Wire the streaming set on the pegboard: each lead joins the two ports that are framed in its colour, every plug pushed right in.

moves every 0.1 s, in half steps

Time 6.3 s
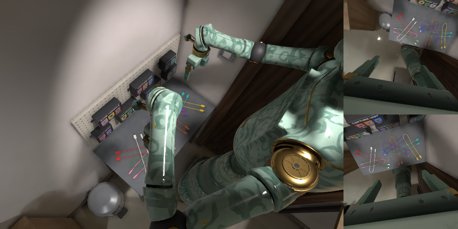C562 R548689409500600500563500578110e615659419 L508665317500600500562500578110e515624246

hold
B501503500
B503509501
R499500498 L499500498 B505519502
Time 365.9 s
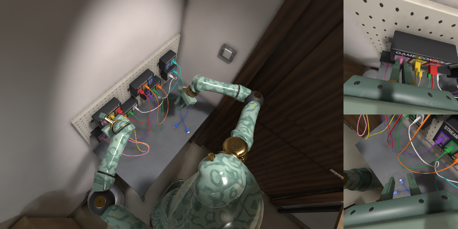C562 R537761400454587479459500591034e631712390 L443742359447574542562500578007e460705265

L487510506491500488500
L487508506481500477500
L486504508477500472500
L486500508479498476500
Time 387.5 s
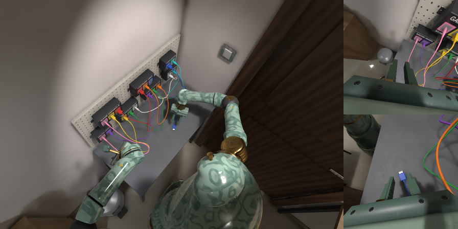C562 R541813396487586451404500526034e608733394 L460739317455587521543500590018e452687241

R495542493
R497532494
R498528496
R501526498
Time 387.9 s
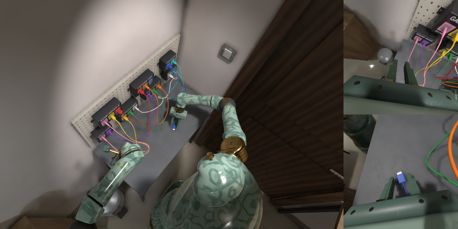C562 R541820394487586451404500526034e605737393 L460739317455587521543500590018e452687241

R500522500
R500520500
R500512500
R500506500
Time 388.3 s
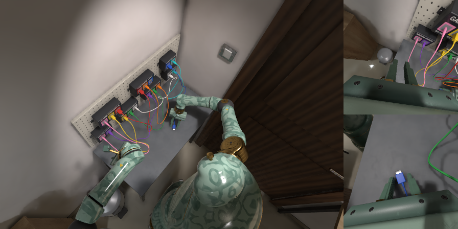C562 R541824394487586451404500526034e603740392 L460739317455587521543500590018e452687241

R500504500
hold
hold
R500504500502500501466
hold
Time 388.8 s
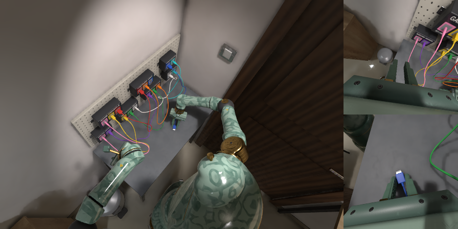C562 R542824394487586451403501526024e604740392 L460739317455587521543500590018e452687241

hold
hold
hold
hold
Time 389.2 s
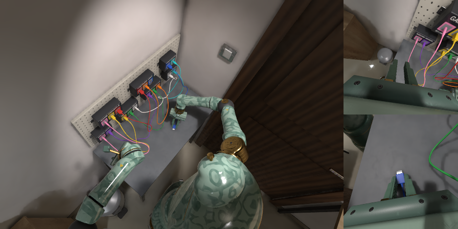C562 R541824394487586452404500526020e604740392 L460739317455587521543500590018e452687241

R495464501500506500500
R494422503500512500500
R493394505500528500500
R487386506500548500500
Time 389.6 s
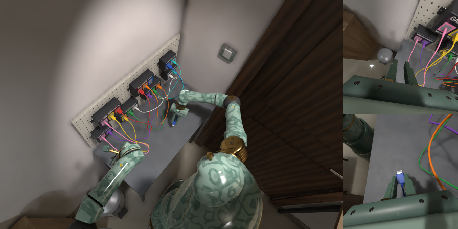C562 R539807395479587455409500542020e610732394 L460739317455587521543500590018e452687241

R485388510497558501500
R481394512497560501500
R479400513497562501500
R478406515498562499500
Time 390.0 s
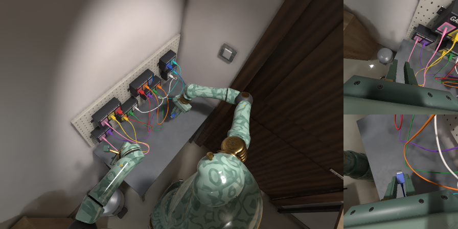C562 R535784398461587469438500579020e622721393 L460739317455587521543500590018e452687241

R478410517500564500500
R477414519500564500500
R475414523497564501500
R472416523497562501500
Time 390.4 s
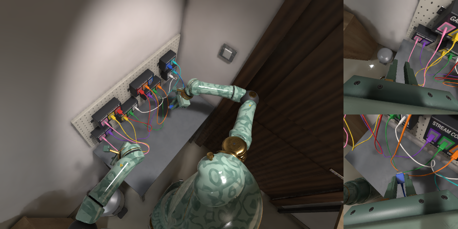C562 R529765403451587491482500598020e627715392 L460739317455587521543500590018e452687241

R471418525500562500500
R468416527500564500500e471484513
R462414533500564500500e452486518
R454414538500564500500e429488523
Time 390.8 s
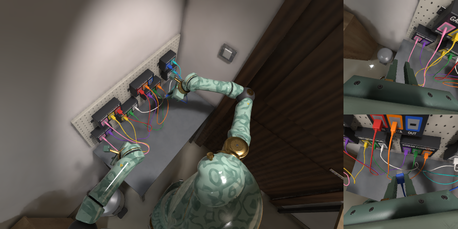C562 R522746410452586515529500596020e620712394 L460739317455587521543500590018e452687241

R447426543498560499500
R439438548500554500500
R440466546502538501500
R449492540501522503500
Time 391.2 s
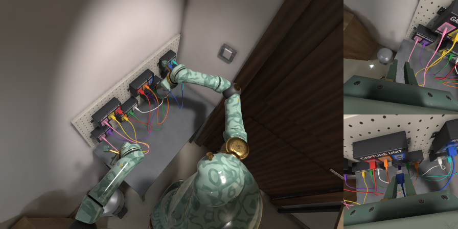C562 R509735420460586530560500580020e601709398 L460739317455587521543500590018e452687241

R471502525499510502500
hold
hold
R501502498
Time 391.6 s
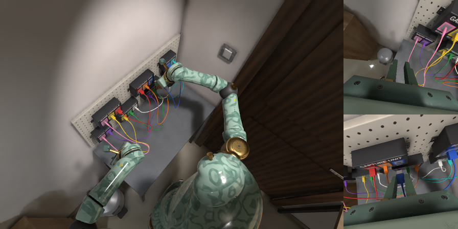C562 R507736423460586531562500578020e597709399 L460739317455587521543500590018e452687241

hold
hold
hold
hold
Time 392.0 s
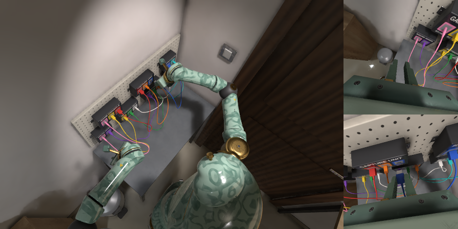C562 R506736423460586531562501578020e597709399 L460739317455587521543500590018e452687241

hold
hold
hold
R494518503
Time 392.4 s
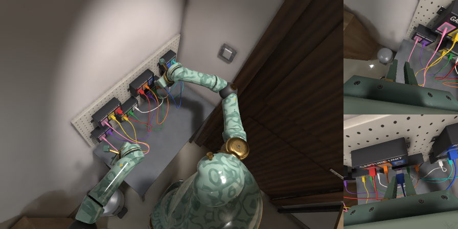C562 R506736423460586531562501578020e597709399 L460739317455587521543500590018e452687241

R488536509
R483534513
R484520511
R487508511
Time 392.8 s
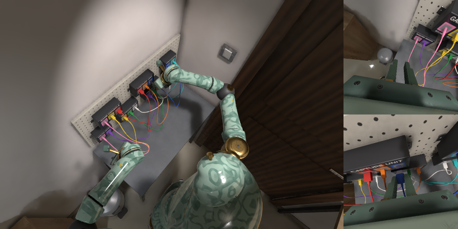C562 R503743425460587531562501578020e594712399 L460739317455587521543500590018e452687241

R489500507
R491498507
R493498505
R494498503
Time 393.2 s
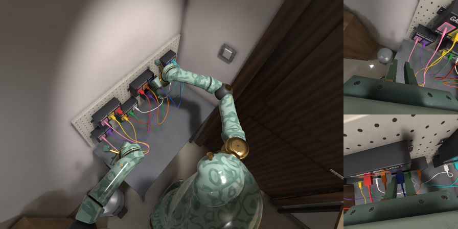C562 R501743427460586531562501578020e592712399 L460739317455587521543500590018e452687241

R495498504
R495498504
R493500508
R490500508502502501500
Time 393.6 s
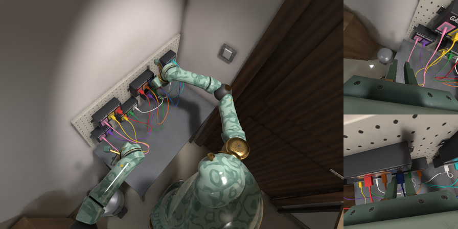C562 R500743427461587530562501579020e590712399 L460739317455587522543500590018e452687241

R488500512
hold
R488500512
hold
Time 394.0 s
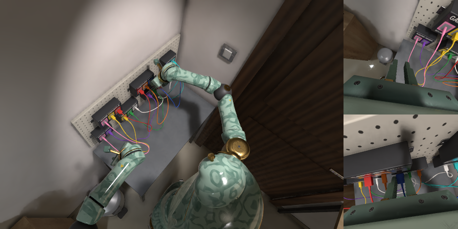C562 R500743427462587530562500579020e590712398 L461738317455587522543500590018e452687241

hold
hold
hold
R495500504
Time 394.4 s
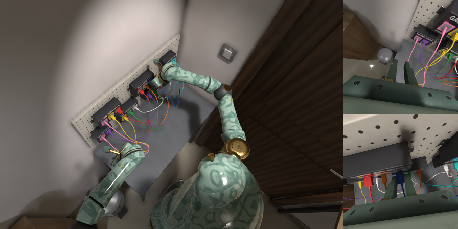C562 R500743427462587530562500579020e589712398 L461738317455587522543500590018e452687241

R503500499
R507500495
R509500493502500504500
R507500495511500513500
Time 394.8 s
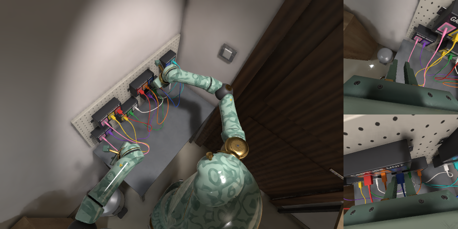C562 R501743426459585533562500578020e593713399 L460739317455587521543500590018e452687241

R503500499518500525500
R496500502512500519500
R494500503
R494498503502500501500
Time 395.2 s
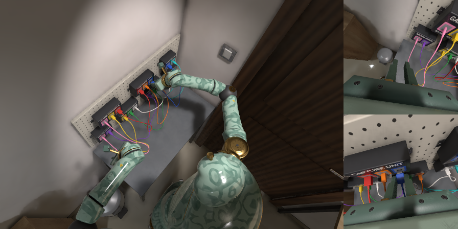C562 R500743427450578539562501578020e598715399 L460739317455587521543500590018e452687241

R494498503
R494498506
R493498505
R489496507
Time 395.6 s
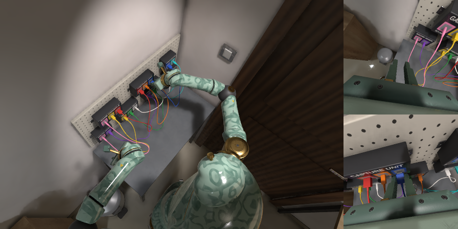C562 R500744428451578539562500578020e597715399 L460739317455587521543500590018e452687241

R489496507
hold
hold
R488498509496500495500
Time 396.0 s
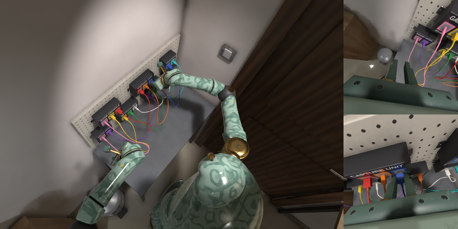C562 R500744428451578539562500578020e596715399 L460739317455587522543500590018e452687241

R484498512491500488500
R480498514493500492500
R481500512
R486502508505500507500
